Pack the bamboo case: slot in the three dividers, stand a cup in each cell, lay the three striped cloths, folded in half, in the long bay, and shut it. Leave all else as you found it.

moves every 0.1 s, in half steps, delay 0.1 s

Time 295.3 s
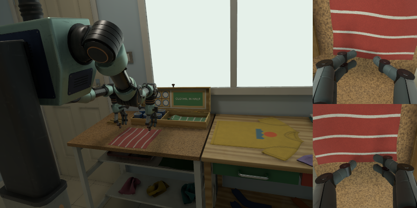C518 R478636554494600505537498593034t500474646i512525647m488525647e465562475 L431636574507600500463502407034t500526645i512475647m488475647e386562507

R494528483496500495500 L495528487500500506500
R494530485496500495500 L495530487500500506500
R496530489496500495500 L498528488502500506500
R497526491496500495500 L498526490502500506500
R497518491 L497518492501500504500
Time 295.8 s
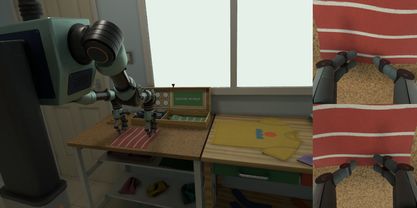C518 R477645551499600500537500593034t500474646i512525647m488525647e464561476 L430645572501600500463501407034t500526645i512475647m488475647e387560508

R497510492499500498500 L497512492501500502500
R498504494 L498504494501500502500
L499498496
hold
hold
hold
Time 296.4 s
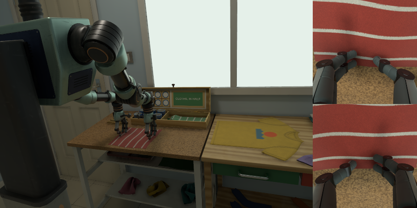C518 R477647551500600500537500593034t500474646i512525647m488525647e464560477 L430647571500600501463501407034t500526645i512475647m488475647e388559509

R499500496 L497500497
R499506496 L497506497
R500508496 L499506498
R501508497 L499504496
R500508496 L499504496
hold
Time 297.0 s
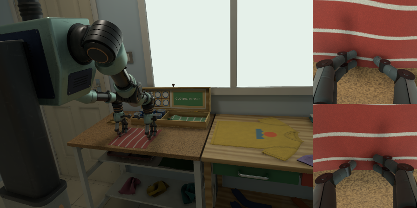C518 R477648551500600500537500593034t500473646i512524646m488524646e465558478 L430648571500600501463501407034t500526645i512475646m488475646e388557511

Rm500502501
R500506496t500501500 L499504496m500499500
hold
R500504494
Rt500502500m500503501 Lt500499501
Ri500501501 Lm500498501
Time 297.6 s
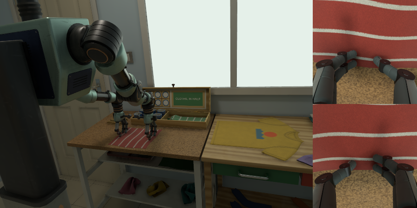C518 R477648551500600500537500593034t500473646i512525646m488524646e465559478 L430648571500600501463501407034t500526645i512475646m488476646e388556511

Li500499501
Ri500501501m500503501 L499506496i500499500
hold
hold
Rt500506500i500495500m500496501 Lt500494500i500505500m500504500
